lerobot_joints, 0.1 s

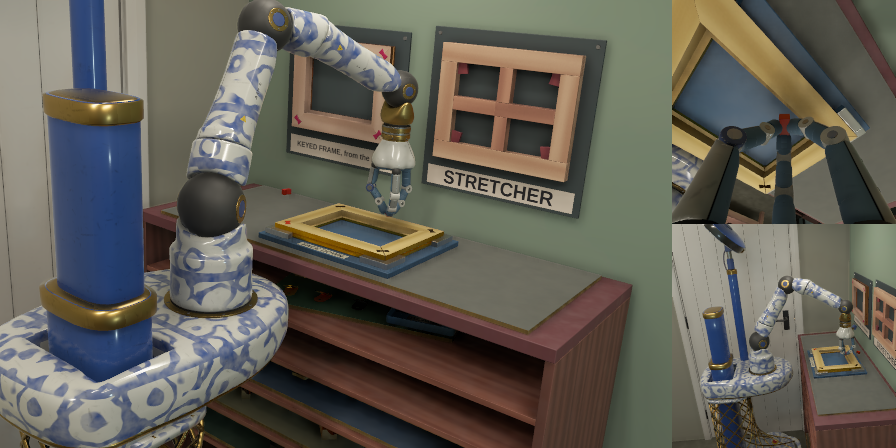R joints -25 28 -43 97 21 64 51, 518 -56 81, -1 1 -100, 25 -97 -1, 6, tips 0 -11 146, 11 6 146, -9 5 146. Torso joints 504. Base. Camera -775 -881 519, 77 57 -30, 61 -79 6
{"j1.pos": -24.7, "j2.pos": 28.2, "j3.pos": -42.5, "j4.pos": 96.9, "j5.pos": 21.2, "j6.pos": 63.6, "j7.pos": 51.5, "grip.pos": 4, "thumb_x.pos": 0.0, "thumb_y.pos": -10.6, "thumb_z.pos": 145.9, "index_x.pos": 10.6, "index_y.pos": 5.7, "index_z.pos": 146.1, "middle_x.pos": -8.7, "middle_y.pos": 4.9, "middle_z.pos": 145.8, "t1.pos": 503.7, "forward.pos": 0.0, "left.pos": 0.0, "turn_left.pos": 0.0}

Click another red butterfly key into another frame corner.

{"j1.pos": -16.4, "j2.pos": 32.6, "j3.pos": -41.5, "j4.pos": 90.1, "j5.pos": 22.5, "j6.pos": 66.1, "j7.pos": 45.0, "grip.pos": 0, "thumb_x.pos": 0.0, "thumb_y.pos": -3.2, "thumb_z.pos": 142.1, "index_x.pos": 2.6, "index_y.pos": 0.7, "index_z.pos": 142.1, "middle_x.pos": -0.9, "middle_y.pos": -1.0, "middle_z.pos": 141.1, "t1.pos": 503.7, "forward.pos": -0.1, "left.pos": -0.2, "turn_left.pos": 0.0}
